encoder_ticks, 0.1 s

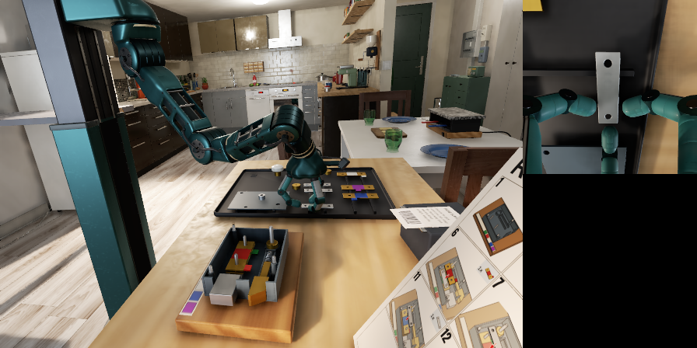R joints 36 39 74 42 -106 108, 525 -236 810, 0 0 -100, -63 -78 0, 32, tips 0 -25 135, 21 12 135, -20 12 135. Torso joints 580. Base. Camera 440 -939 1154, -4 94 -33, 100 1 -7
2458,2489,2893,2526,846,3273,32,0,-25,135,21,12,135,-20,12,135,580,0,0,2048

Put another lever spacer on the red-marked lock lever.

2458,2490,2888,2525,849,3269,34,0,-25,136,23,13,137,-22,13,137,580,0,0,2048
